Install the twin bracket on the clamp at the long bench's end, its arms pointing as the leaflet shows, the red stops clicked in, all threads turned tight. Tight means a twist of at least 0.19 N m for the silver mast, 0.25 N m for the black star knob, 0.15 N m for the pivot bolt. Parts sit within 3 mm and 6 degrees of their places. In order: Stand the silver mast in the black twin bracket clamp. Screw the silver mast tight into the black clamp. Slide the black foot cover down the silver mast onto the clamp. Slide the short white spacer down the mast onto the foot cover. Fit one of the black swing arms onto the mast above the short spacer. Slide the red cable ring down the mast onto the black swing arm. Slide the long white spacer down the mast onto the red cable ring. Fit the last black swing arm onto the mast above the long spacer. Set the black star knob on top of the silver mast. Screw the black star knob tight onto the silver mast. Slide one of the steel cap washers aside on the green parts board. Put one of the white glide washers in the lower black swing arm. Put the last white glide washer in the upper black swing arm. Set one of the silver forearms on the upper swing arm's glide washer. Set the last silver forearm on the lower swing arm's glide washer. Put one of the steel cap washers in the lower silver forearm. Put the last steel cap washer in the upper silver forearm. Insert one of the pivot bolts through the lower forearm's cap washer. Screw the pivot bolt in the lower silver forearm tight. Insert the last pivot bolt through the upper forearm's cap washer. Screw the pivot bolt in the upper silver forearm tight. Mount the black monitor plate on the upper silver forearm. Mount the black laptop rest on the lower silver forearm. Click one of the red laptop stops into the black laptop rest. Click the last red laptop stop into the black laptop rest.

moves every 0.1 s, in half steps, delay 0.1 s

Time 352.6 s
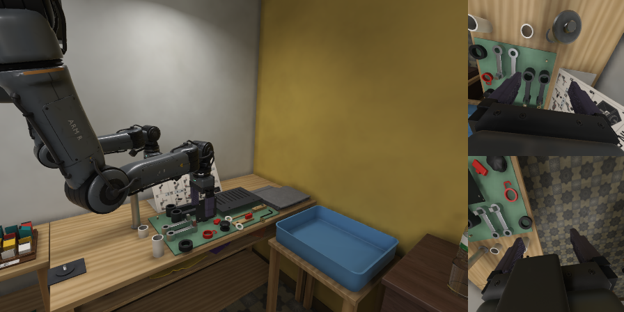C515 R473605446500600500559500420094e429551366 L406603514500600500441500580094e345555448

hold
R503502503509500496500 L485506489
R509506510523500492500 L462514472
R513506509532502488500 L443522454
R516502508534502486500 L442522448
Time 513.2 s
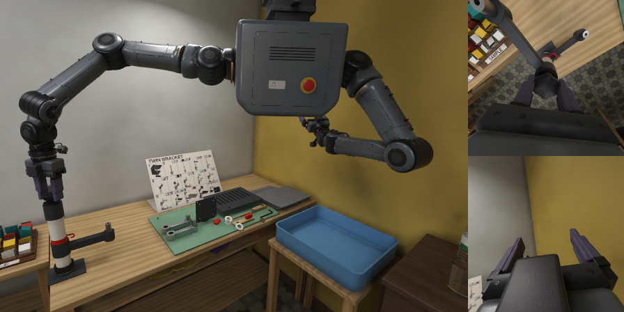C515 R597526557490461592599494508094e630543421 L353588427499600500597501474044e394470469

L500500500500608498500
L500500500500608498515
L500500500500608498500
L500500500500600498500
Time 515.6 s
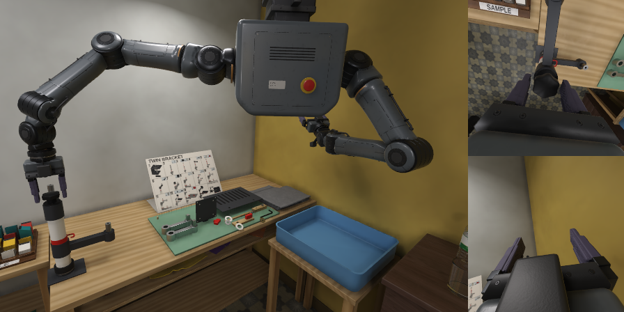C515 R597526557490461592599494508094e630543421 L353588427501600500570499572059e395469467

L500500500500394500500
L501502498500394498500
L500502500500394498500
L500500500500394500500
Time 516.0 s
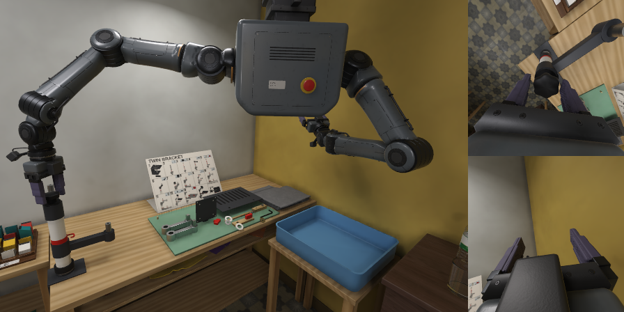C515 R597526557490461592599494508094e630543421 L353588427501600501506499600059e395468466

L500498500498394500500
L500500500498394499500
L498500500500392500500
L500500500500392500500
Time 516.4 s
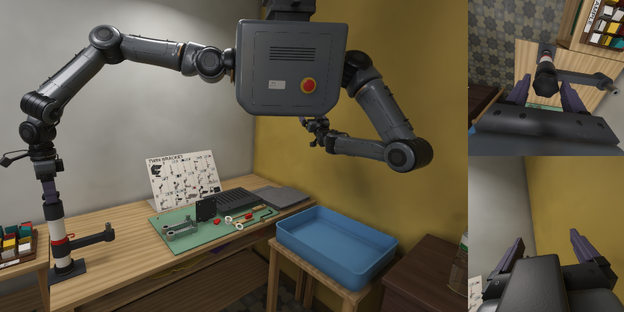C515 R597526557490461592599494508094e630543421 L353588427500600501424500565059e395465463

L500500500500394498500
L500500500500394498500
L500500500498394500460
L500500500498394500460
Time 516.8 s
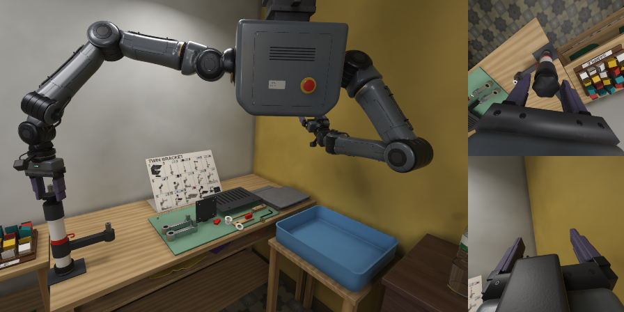C515 R597526557490461592599494508094e630543421 L353588427501600501400501500059e396464460

L500500500500402498460
L500500500500438498500
L500500500500486500460
L500500500500542502490
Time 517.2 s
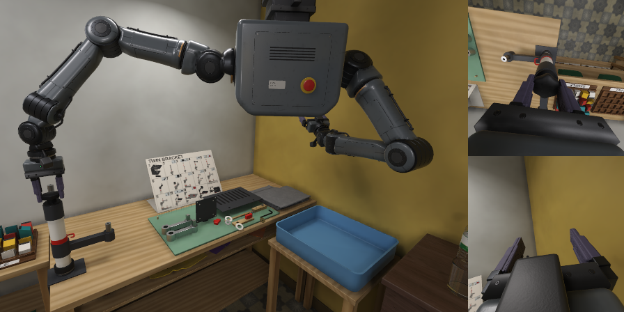C515 R597526557490461592599494508094e630543421 L353588427501600501415501447044e396462457

L500500500500586502490
L500500500500604502490
L500500500500608502500
L500500500502608501500
